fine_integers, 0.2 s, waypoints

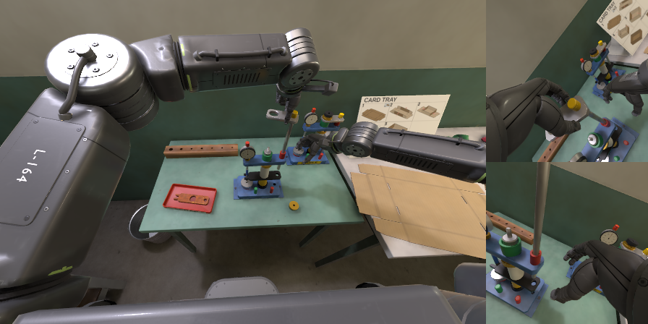R 522 -243 252, 2 38 -93, 100 0 2, 56, tips 12 4 105, 20 74 105, 5 73 105, -8 34 55, -18 33 50. L 540 -162 406, 0 0 -100, -94 33 0, 35, tips 12 -14 105, 20 -61 105, 5 -62 105, -8 -36 47, -18 -35 43. Base. Head -3 50. Camera 132 -7 689, 64 -3 -77, -5 -100 0
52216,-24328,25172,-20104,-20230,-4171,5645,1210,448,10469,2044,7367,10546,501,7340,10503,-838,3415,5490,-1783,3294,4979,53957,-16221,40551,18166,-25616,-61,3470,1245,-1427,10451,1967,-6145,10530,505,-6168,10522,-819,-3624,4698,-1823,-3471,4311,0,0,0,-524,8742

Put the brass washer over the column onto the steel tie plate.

48489,-24968,20419,-21063,-21010,-2588,5639,1217,457,10471,2041,7385,10546,500,7325,10503,-838,3411,5435,-1726,3328,4960,53688,-16160,37174,19373,-24715,-84,1979,1610,-5312,8957,1828,-4160,9925,457,-4316,9732,-835,-3561,4663,-1792,-3472,4309,-4,-8,-2,-513,8744
